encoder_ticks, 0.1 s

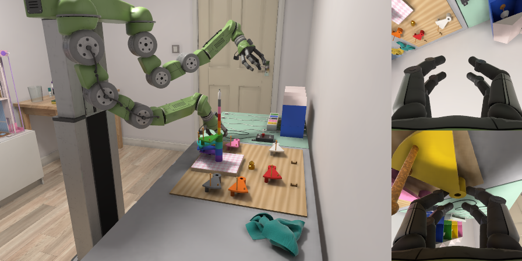R joints -56 14 28 56 25 -73 -77, 422 337 822, 27 52 -81, -89 46 0, 28, tips 18 -20 147, 18 24 147, -18 18 147, -18 -15 147. L joints 46 24 75 29 98 -137 -92, 578 465 1171, 61 -35 -71, 50 87 0, 43, tips 18 30 147, 18 -29 146, -18 -30 147, -18 30 146. Torso joints 698. Base. Camera 762 -994 1310, -32 89 -31, 94 33 -1
1411,2202,2369,2690,2328,1213,1175,28,18,-20,147,18,24,147,-18,18,147,-18,-15,147,2572,2320,2902,2377,3161,490,1006,43,18,30,147,18,-29,146,-18,-30,147,-18,30,146,698,0,0,2048

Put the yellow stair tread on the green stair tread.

1411,2202,2369,2690,2328,1214,1175,26,18,-19,146,18,23,146,-18,13,147,-18,-9,147,2572,2320,2902,2377,3161,490,1006,43,18,30,147,18,-29,147,-18,-30,147,-18,30,147,698,0,0,2048
